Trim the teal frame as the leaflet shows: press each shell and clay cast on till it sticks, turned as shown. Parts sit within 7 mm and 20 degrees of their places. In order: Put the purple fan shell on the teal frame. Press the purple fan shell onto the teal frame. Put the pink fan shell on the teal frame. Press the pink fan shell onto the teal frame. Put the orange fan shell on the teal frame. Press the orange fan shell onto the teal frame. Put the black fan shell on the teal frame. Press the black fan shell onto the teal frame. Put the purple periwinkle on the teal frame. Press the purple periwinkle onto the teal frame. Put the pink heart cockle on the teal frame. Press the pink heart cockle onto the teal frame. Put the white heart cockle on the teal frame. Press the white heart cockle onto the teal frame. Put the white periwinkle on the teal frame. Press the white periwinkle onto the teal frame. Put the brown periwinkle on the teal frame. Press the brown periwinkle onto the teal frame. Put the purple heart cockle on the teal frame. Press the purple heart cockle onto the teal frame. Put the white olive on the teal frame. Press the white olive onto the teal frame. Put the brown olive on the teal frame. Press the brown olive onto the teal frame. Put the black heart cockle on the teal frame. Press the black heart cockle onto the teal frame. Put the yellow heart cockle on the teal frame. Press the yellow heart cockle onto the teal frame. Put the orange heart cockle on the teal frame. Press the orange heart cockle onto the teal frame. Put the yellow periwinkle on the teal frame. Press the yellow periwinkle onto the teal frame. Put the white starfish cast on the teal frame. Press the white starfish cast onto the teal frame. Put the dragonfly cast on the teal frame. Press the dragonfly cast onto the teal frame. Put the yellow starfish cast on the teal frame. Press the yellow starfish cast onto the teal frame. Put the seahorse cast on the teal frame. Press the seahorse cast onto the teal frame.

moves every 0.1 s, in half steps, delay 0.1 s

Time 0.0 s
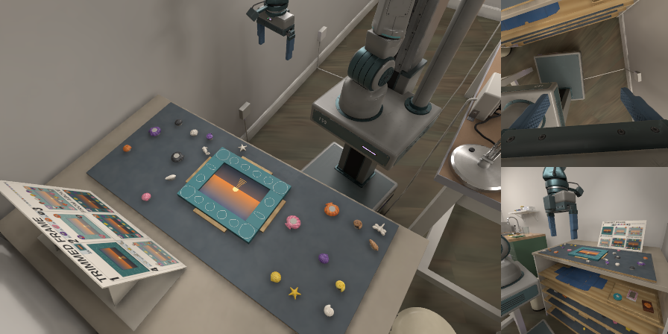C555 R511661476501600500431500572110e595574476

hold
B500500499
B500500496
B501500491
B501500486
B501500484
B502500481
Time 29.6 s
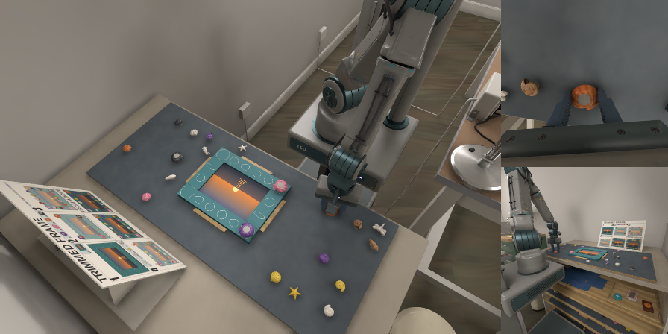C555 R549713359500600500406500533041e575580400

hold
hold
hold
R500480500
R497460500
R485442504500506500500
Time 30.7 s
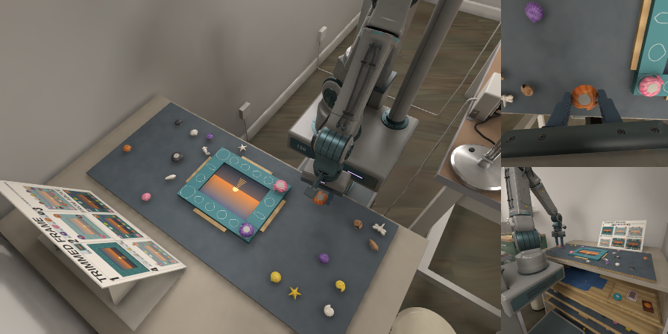C555 R536698361500600499414501551040e569576413

R385496517502550501500e495516446
R385500517502550501500e488520436
R385500517500550500500e477524433
R386500520500550500500
R387500518500550500500
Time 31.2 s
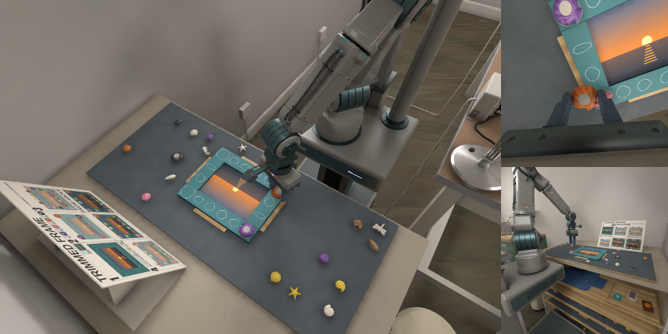C555 R508697365501600500444501583040e565579401

R385500517499550502500
R385500517499550502500
R387500518502550501500
R387500518502550501500
R387500518500550500500e431552449
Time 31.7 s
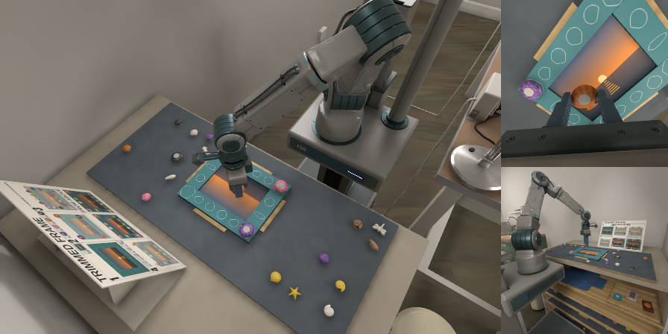C555 R479697369501600500485500599040e552588385

R386500520499550502500e426554455
R387498518499550502500e423556463
R394498516499546502500
R405500514500542500500
R426500512500532500500
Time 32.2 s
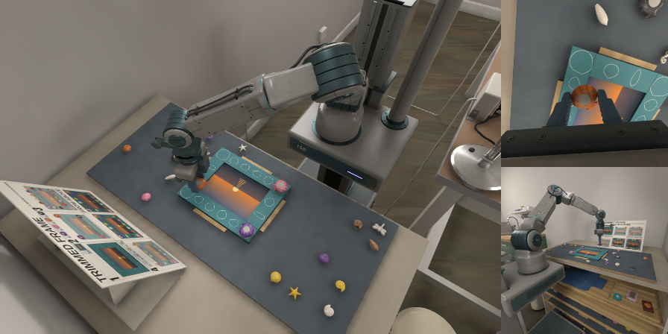C555 R451697374500600500527500596040e533602374

R446500509500524500500
R472498504499512502500
hold
R500500500
hold
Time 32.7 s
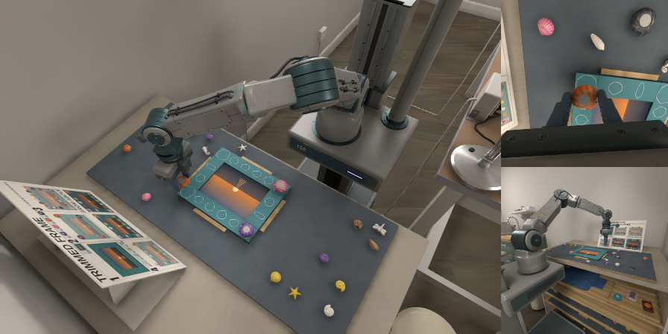C555 R441697375500600500541500591040e524608373

hold
hold
R503524500500502500509
R504550501
R503558502
